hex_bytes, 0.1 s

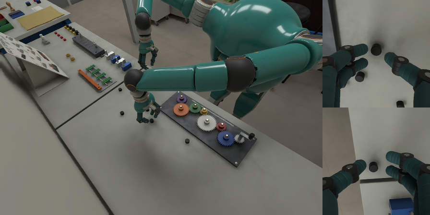R -128 585 749, -4 100 -6, -69 -7 -72, 28, tips 0 -23 146, 12 22 147, -12 21 147. L -110 601 410, 5 100 5, -70 7 -71, 23, tips 0 20 146, 12 -20 147, -12 -19 147. Base. Camera 639, -8 79 61, 99 10 0

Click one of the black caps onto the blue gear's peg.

7AB7F0845800800800C7D800800800800800800800800800800800800800800800D20800800800800800800800800800800800800
